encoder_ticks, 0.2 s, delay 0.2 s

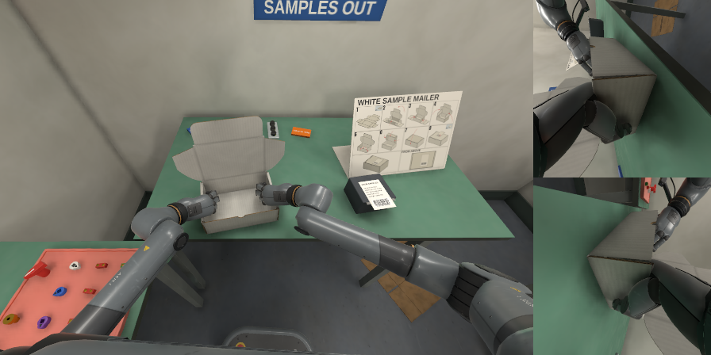R joints 28 38 -62 100 29 -22 -47, 573 21 37, 76 13 -64, -18 98 -2, 11, tips 20 36 123, 25 62 123, 6 64 122, -14 66 121. L joints -15 34 -19 119 30 -33 -68, 516 242 36, 73 21 -65, -28 96 -1, 10, tips 18 -33 123, 25 -60 124, 6 -60 124, -14 -61 120. Torso joints 679. Base. Head 3 50. Camera 122 20 651, 65 2 -76, 5 -100 1
2370,2479,1345,3181,2374,1801,1510,11,20,36,123,25,62,123,6,64,122,-14,66,121,1877,2432,1836,3398,2392,1671,1278,10,18,-33,123,25,-60,124,6,-60,124,-14,-61,120,679,0,0,2048,2081,2616

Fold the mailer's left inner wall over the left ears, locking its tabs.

2382,2493,1323,3160,2404,1858,1480,0,19,43,121,25,62,123,6,64,122,-14,66,121,1871,2432,1820,3360,2396,1737,1235,24,17,-26,123,25,-66,125,6,-66,125,-14,-66,120,677,0,0,2048,2080,2616
